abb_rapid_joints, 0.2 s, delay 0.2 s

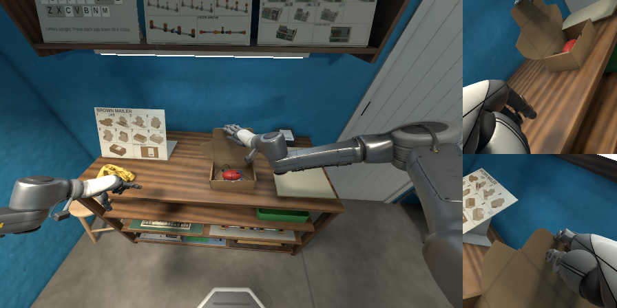R joints 74 51 -96 112 0 -39 96, 667 -12 1042, 34 24 -91, 74 52 42, 39, tips 30 105 101, 29 155 104, 5 166 110, -19 157 105. L joints 11 102 -57 117 -6 8 76, 459 426 963, 11 -9 -99, -76 64 -14, 73, tips 9 10 133, 16 -112 134, 6 -47 80, -11 -43 71. Torso joints 805. Base. Head 1 43. Camera 139 4 1508, 73 1 -69, 1 -100 0
T_ROB_R: MoveAbsJ [74.4,51.0,-95.6,111.7,0.2,-38.8,96.2], vmax, fine, tool0;
T_ROB_R: g_MoveTo 39.4;
T_ROB_R: Set_thumb [30.5,104.7,101.0];
T_ROB_R: Set_index [28.9,154.8,104.2];
T_ROB_R: Set_middle [4.9,165.8,110.0];
T_ROB_R: Set_ring [-19.0,156.8,105.0];
T_ROB_L: MoveAbsJ [11.2,101.8,-56.9,117.1,-6.2,8.4,76.0], vmax, fine, tool0;
T_ROB_L: g_MoveTo 73.0;
T_ROB_L: Set_thumb [8.8,9.9,133.1];
T_ROB_L: Set_index [16.2,-111.8,134.3];
T_ROB_L: Set_middle [6.5,-46.9,80.2];
T_ROB_L: Set_ring [-11.1,-43.2,71.3];
Set_torso [804.5];
Set_base [0.0,0.0,0.0];
Set_head [0.6,43.1];

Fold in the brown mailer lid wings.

T_ROB_R: MoveAbsJ [69.7,51.0,-96.5,116.7,-6.4,-44.5,98.4], vmax, fine, tool0;
T_ROB_R: g_MoveTo 39.8;
T_ROB_R: Set_thumb [30.5,104.1,101.8];
T_ROB_R: Set_index [28.7,154.6,104.2];
T_ROB_R: Set_middle [4.9,165.7,110.1];
T_ROB_R: Set_ring [-19.1,156.3,105.3];
T_ROB_L: MoveAbsJ [12.7,102.1,-58.2,116.9,-6.8,8.8,77.2], vmax, fine, tool0;
T_ROB_L: g_MoveTo 72.8;
T_ROB_L: Set_thumb [9.3,10.0,133.1];
T_ROB_L: Set_index [16.1,-111.9,134.7];
T_ROB_L: Set_middle [6.3,-47.1,80.4];
T_ROB_L: Set_ring [-11.2,-43.5,70.9];
Set_torso [800.7];
Set_base [0.1,0.0,0.0];
Set_head [0.5,43.2];
